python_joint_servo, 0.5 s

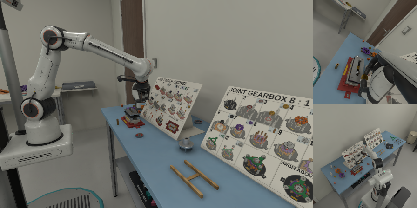R joints 26 18 97 11 93 -141, 556 -97 94, 1 2 -100, 26 96 3, 9, tips 24 44 154, 25 83 156, 9 64 89, -14 61 80, -31 60 72. Torso joints 417. Base. Camera 232 -1001 387, 43 86 -26, 89 -45 -1
arm.servo_j([0.460, 0.305, 1.686, 0.190, 1.623, -2.468])
arm.gripper.move(0.009)
arm.move_thumb(0.024, 0.044, 0.154)
arm.move_index(0.025, 0.083, 0.156)
arm.move_middle(0.009, 0.064, 0.089)
arm.move_ring(-0.014, 0.061, 0.080)
arm.move_little(-0.031, 0.060, 0.072)
torso.move(0.417)
base.move(0.000, 0.000, 0.000)

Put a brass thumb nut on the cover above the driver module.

arm.servo_j([0.463, 0.305, 1.702, 0.211, 1.596, -2.471])
arm.gripper.move(0.000)
arm.move_thumb(0.025, 0.051, 0.152)
arm.move_index(0.027, 0.075, 0.152)
arm.move_ring(-0.015, 0.061, 0.079)
